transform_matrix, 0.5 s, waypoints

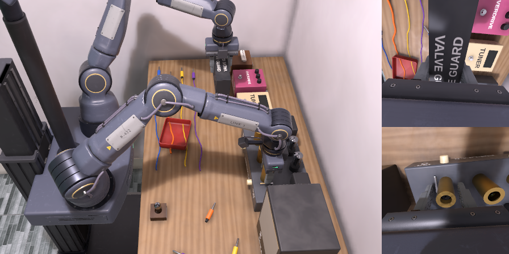R 620 -140 97, 0 0 -100, -1 100 0, 48. L 504 254 192, 0 0 -100, 100 1 0, 49. Base. Camera 375 -789 1050, 1 66 -75, 100 -3 -1
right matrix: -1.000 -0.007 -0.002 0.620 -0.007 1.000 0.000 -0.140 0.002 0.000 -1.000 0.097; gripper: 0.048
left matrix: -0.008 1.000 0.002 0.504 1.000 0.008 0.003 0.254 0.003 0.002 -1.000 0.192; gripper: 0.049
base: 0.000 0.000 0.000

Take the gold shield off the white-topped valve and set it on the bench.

right matrix: -1.000 -0.007 -0.002 0.620 -0.007 1.000 0.001 -0.140 0.002 0.001 -1.000 0.097; gripper: 0.000
left matrix: -0.008 1.000 0.003 0.504 1.000 0.008 0.004 0.254 0.004 0.003 -1.000 0.193; gripper: 0.039
